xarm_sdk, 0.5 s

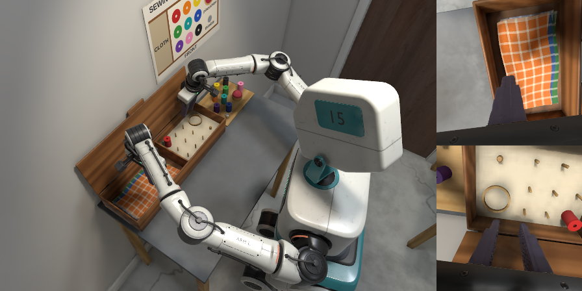R 610 -252 127, 26 -6 -96, 23 97 1, 35. L 591 95 131, 0 0 -100, 97 -24 0, 0. Base. Camera 200 529 1107, 19 -55 -81, -94 -34 1
right.set_servo_cartesian([610.2, -252.3, 126.9, 179.6, 15.2, 166.4])
right.set_gripper_position(232)
left.set_servo_cartesian([591.0, 94.6, 131.2, -179.9, 0.1, 76.3])
left.set_gripper_position(0)
base.move(0.0, 0.0, 0.0)

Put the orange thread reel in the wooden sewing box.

right.set_servo_cartesian([584.1, -357.0, 127.2, 179.8, 15.0, 166.3])
left.set_servo_cartesian([591.0, 94.7, 131.4, -179.9, 0.0, 76.3])
